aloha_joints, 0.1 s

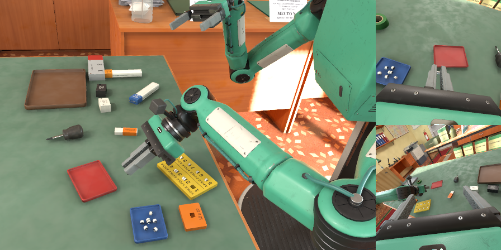R joints 32 23 -13 134 -129 76 22, 547 -104 264, 66 70 -28, 64 -72 -28, 110. L joints 68 46 -81 110 -157 85 87, 680 261 58, 72 28 -64, 36 -93 0, 9. Torso joints 473. Camera 633 820 568, -11 -82 -57, -99 6 10
[1.189, 0.801, -1.412, 1.919, -2.738, 1.478, 1.520, 0.08, 0.558, 0.402, -0.226, 2.347, -2.250, 1.323, 0.378, 1.00, 0.473]

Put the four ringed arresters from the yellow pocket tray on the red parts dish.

[1.218, 0.767, -1.433, 1.778, -2.740, 1.306, 1.436, 0.06, 0.560, 0.402, -0.226, 2.346, -2.249, 1.324, 0.379, 1.00, 0.472]
